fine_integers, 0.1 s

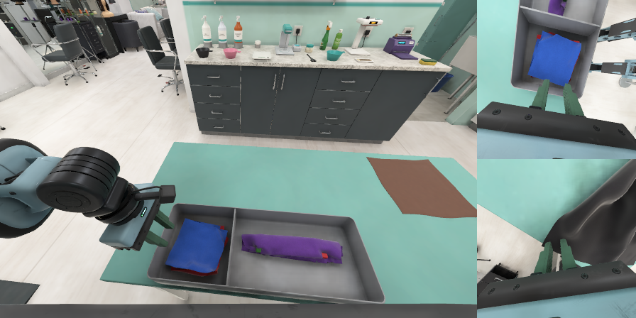R 180 -715 835, 1 0 -100, 69 -72 1, 17. L 326 167 953, 0 -25 -97, -99 11 -3, 28. Base. Head 0 46. Camera 179 0 1347, 70 0 -72, 0 -100 0
17982,-71546,83476,29080,11745,161,1690,32580,16732,95261,19746,-22100,2758,2810,0,0,0,-8,8007

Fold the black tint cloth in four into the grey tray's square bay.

17979,-71553,83460,29079,11738,164,1691,32582,16730,95261,19752,-22089,2762,2810,-2,-2,0,-11,8007
